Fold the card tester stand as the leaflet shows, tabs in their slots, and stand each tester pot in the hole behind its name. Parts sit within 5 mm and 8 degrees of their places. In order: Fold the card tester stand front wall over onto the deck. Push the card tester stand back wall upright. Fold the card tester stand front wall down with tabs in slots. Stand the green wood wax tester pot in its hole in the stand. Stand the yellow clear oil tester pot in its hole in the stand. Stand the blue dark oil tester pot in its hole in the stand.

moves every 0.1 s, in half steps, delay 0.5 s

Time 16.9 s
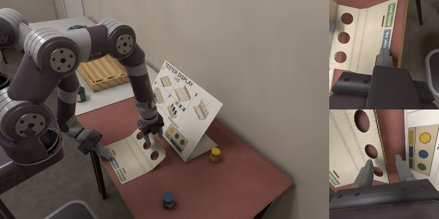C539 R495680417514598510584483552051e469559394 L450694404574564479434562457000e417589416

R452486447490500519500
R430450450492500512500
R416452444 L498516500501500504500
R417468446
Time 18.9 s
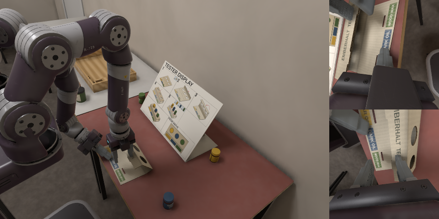C539 R466678393500600500585499553051e465551391 L450694404575563479435563457000e417589416

hold
R500500500
R519504512499500504536
R550512532494502511500
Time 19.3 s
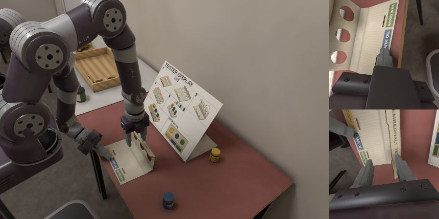C539 R479667403500600500585500553051e465543389 L450694404575563479435563457000e417589416

R573522546491502516500
R580532550491502516500
R557536537494502511500
R517534513495502507500
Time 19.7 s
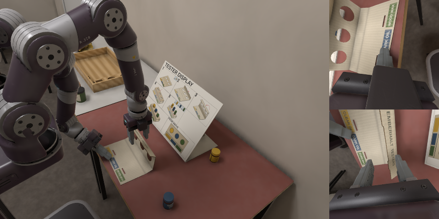C539 R480666404500600500585500553051e465542389 L450694404575563479435563457000e417589416

R481528490497500505500
R460518476498500502500
R451514472499500504500
R453518473497500505500
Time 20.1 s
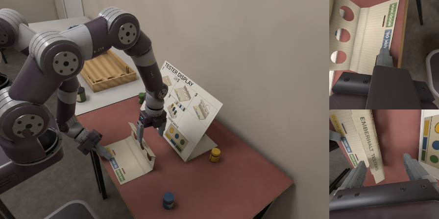C539 R494671412490599494585512552087e474553392 L450694404575563479435563457000e417589416

R458524474495500505500
R460530478495500505500
R465536479497500507500
R470540482497500507500
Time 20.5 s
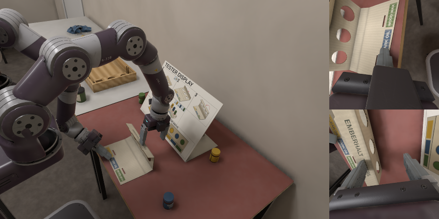C539 R493676411485599491585517550087e476559394 L450694404575563479435563457000e417589416

R476548485497500505500
R484554491497500505500
R491546496
R498524498500500502500
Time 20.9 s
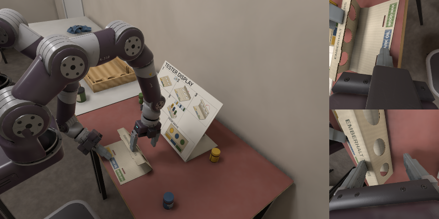C539 R483681406482598488584522550087e475561395 L450694404575563479435563457000e417589416

R500506502
hold
hold
R500502502500500498481
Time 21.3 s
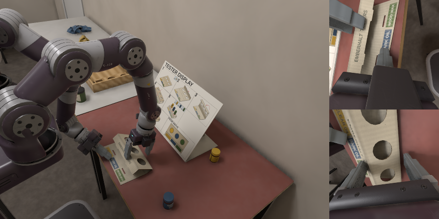C539 R478691402477596486583527549088e476569396 L450694404575563479435563457000e417589416

hold
hold
R500500502
R498496498503500497500
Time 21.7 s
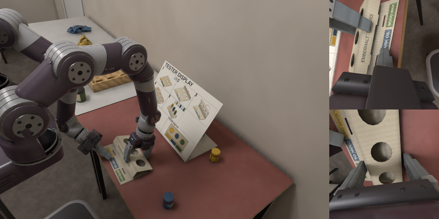C539 R477694402476596486582528549088e477572397 L450694404575563479435563457000e417589416

R493492495506500490493
R486490493509500484504
R481490488510500481500
R479492488507500486500
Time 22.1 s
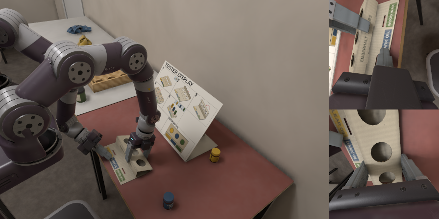C539 R477694402477596486583527549074e476572397 L450694404575563479435563457000e417589416

R481496490
hold
hold
hold
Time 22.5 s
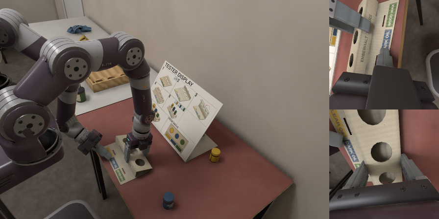C539 R477692402484598491585518550074e475568396 L450694404575563479435563457000e417589416

hold
R481498490
R477496487497498505500
R470496484495498507500
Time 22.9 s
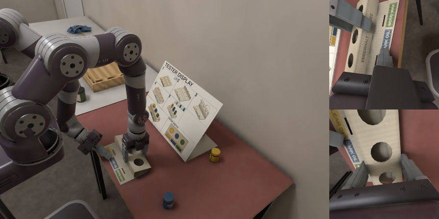C539 R476691401492600495586510550074e472565396 L450694404575563479435563457000e417589416

R470496482
R470498482
R470504482
R477506487
hold
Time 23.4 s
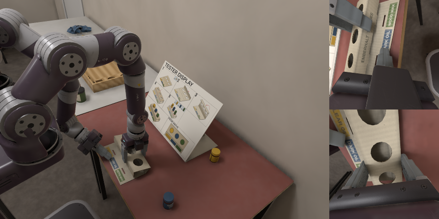C539 R475690400492600495586510550075e472564396 L450694404575563479435563457000e417589416

hold
R496508499495498507510
R507510505495498505505
R519512512497498505500
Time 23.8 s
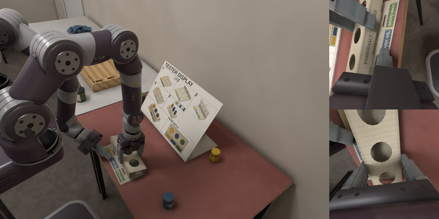C539 R471689398492600495586510550075e470563395 L450694404575563479435563457000e417589416

R519510512497498507500
R514512509493500516500
R510510506488500521497
R507508503491500516500
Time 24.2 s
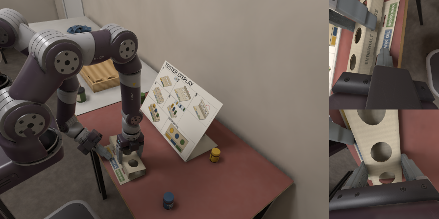C539 R471689398491599495586510550084e470563395 L450694404575563479435563458000e417589416

hold
hold
hold
R500474500501500496512
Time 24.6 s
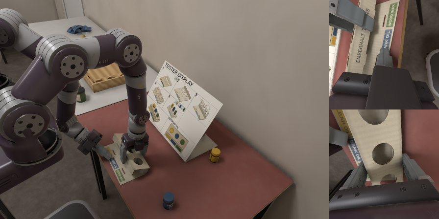C539 R474692400485599491585517550081e474567396 L450694404575563479435563457000e417589416

R500446500503500493500
R504420501506500490500
R511410506506500490500
R537422521504500491500
